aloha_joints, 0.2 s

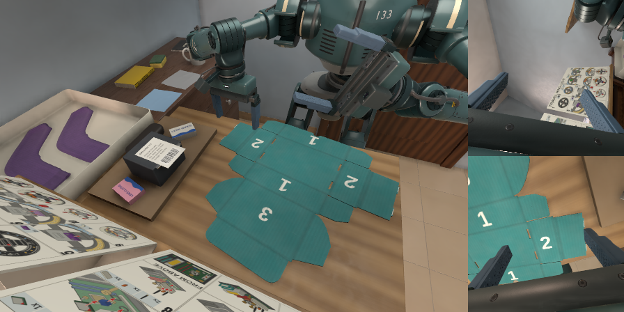R joints 81 46 -62 96 -92 109 -120, 480 -229 142, 1 7 -100, -18 -98 -7, 110. L joints 73 33 -67 99 44 6 -50, 552 -39 343, 40 -85 35, 6 -35 -93, 110. Torso joints 360. Base. Camera 934 -7 526, -61 -32 -73, -41 91 -5
[1.282, 0.575, -1.167, 1.721, 0.769, 0.101, -0.870, 1.00, 1.412, 0.796, -1.079, 1.684, -1.606, 1.899, -2.096, 1.00, 0.360, 0.000, 0.000, 0.000]

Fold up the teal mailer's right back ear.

[1.241, 0.543, -1.176, 1.702, 0.457, 0.353, -0.874, 1.00, 1.409, 0.797, -1.080, 1.686, -1.607, 1.897, -2.096, 1.00, 0.361, 0.000, 0.000, 0.000]
